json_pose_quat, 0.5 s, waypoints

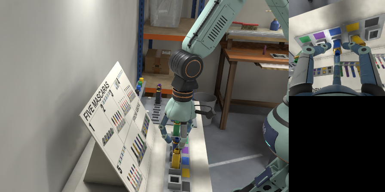R 407 217 75, 1 0 -100, 68 73 0, 34, tips 0 -25 147, 22 13 146, -22 13 146. Base. Camera 430 977 559, 10 -91 -41, -99 -13 4
{"arm": {"position": [0.407, 0.217, 0.075], "rotation": [0.003, 0.367, 0.930, 0.000], "gripper": 0.034, "thumb": [0.000, -0.025, 0.147], "index": [0.022, 0.013, 0.146], "middle": [-0.022, 0.013, 0.146]}, "base": [0.000, 0.000, 0.000]}

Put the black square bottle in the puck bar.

{"arm": {"position": [0.408, 0.214, 0.094], "gripper": 0.036, "thumb": [0.000, -0.027, 0.147], "index": [0.022, 0.013, 0.147], "middle": [-0.023, 0.013, 0.146]}}
